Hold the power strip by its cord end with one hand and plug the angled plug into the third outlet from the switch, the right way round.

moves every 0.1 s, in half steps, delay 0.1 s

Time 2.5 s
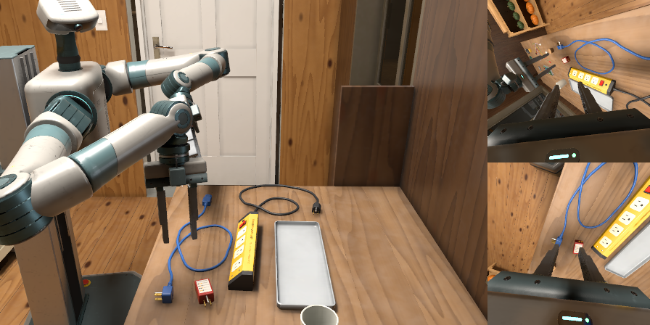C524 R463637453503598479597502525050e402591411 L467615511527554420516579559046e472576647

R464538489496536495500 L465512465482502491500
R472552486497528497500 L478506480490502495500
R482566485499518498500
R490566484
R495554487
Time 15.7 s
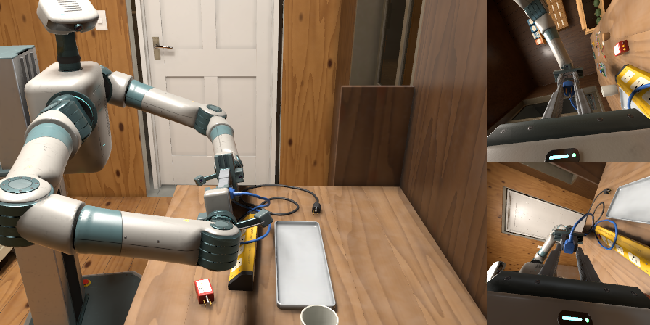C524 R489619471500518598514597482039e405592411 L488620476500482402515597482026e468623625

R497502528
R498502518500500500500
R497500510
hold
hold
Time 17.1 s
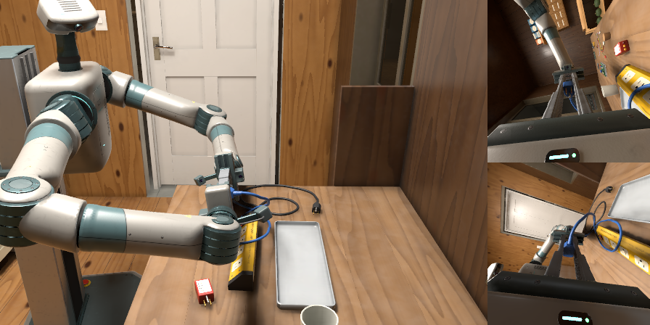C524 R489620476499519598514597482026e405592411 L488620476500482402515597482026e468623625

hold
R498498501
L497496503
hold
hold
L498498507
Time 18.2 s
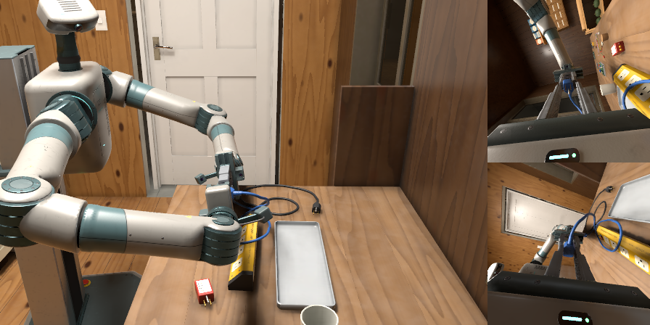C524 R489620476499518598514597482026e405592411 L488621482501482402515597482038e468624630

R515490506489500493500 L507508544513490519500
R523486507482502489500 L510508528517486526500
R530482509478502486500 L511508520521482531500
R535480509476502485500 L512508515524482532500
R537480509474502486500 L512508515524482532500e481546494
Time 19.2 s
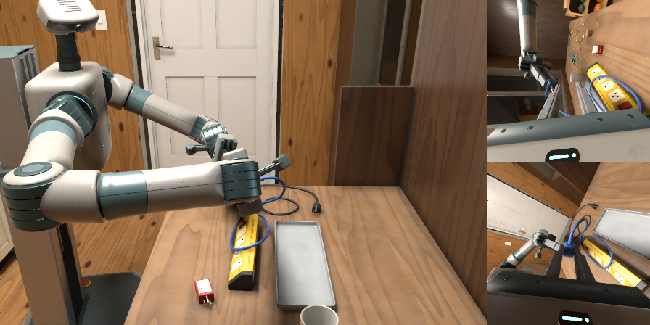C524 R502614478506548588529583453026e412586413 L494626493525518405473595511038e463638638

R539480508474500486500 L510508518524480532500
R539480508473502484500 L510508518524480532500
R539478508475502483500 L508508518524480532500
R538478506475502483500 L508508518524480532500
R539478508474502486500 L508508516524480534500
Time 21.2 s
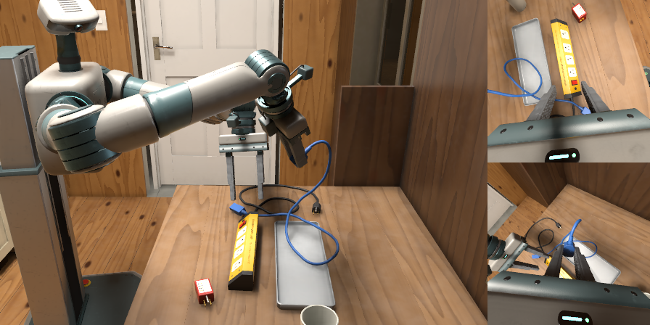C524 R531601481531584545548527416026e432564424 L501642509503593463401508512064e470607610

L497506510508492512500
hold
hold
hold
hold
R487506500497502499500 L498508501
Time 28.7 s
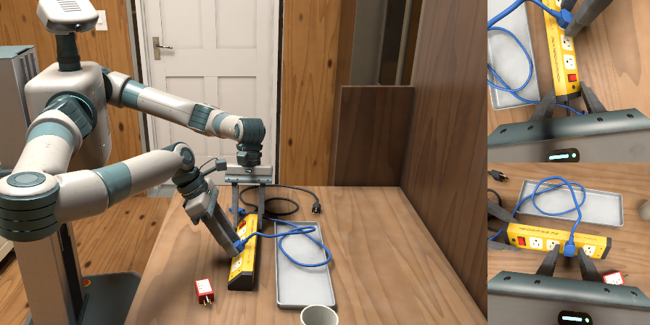C524 R494657475550586496493500400046e408590412 L502665510497595469400500508070e467616606

R490480501
R486466503 L496496501
R484446503 L496486501
R484426503 L499474503
R488408502 L499452503
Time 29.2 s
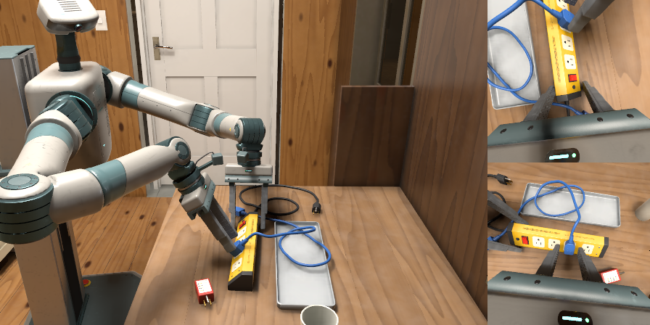C524 R492652475551586496493500400046e405591411 L502664510498595469400500507072e467616607

R492398503 L497434503
R494394502 L496416506
R497398503 L498406507
R499416503 L498398513
R499440503 L499398515e510426509
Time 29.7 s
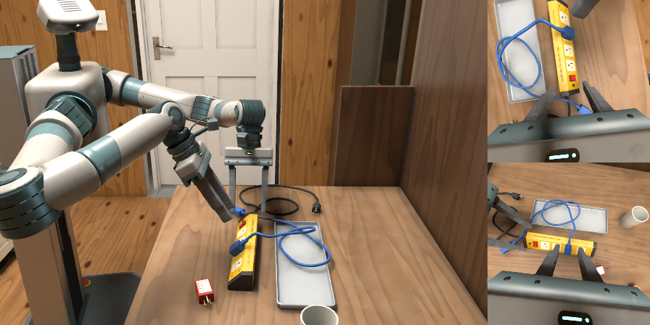C524 R491630475551586496493500400046e406587411 L502650511498595469400500507072e469608607

R498468501 L497414516
L498438511
L496466508
hold
hold
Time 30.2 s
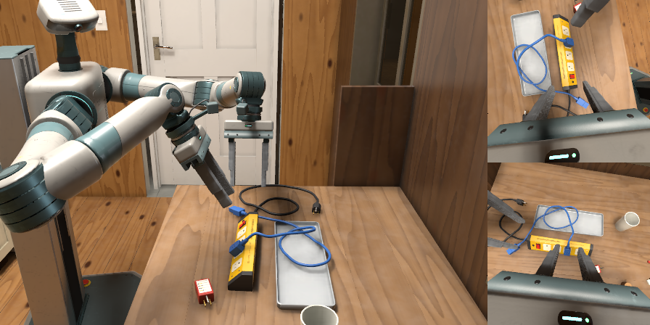C524 R491623475551586496493500400046e408585412 L502633514498595469400500507072e471596608

hold
L498498501
hold
hold
hold
hold
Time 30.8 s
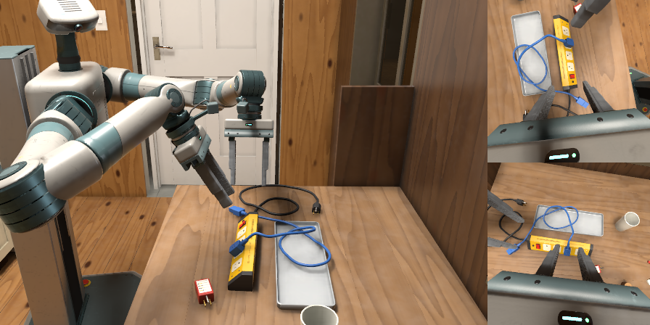C524 R491623475551586496493500400046e408585412 L502633514498595469400500507072e471595608

hold
hold
hold
hold
hold
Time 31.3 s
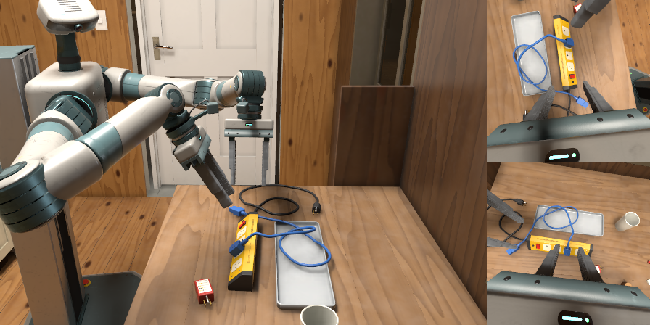C524 R491623475551586496493500400046e408585412 L502633514498595469400500507072e471595608

done
